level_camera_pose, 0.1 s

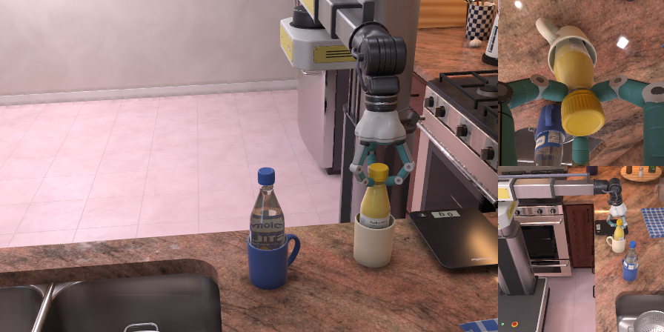R 237 515 951, 1 99 -15, 5 -15 -99, 26, tips 0 -23 131, 17 10 132, -18 10 132. Camera 694, -1 44 90, 100 3 0
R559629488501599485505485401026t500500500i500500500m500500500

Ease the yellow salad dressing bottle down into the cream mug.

R559632488501599485505485401011t500518487i474487479m528490478
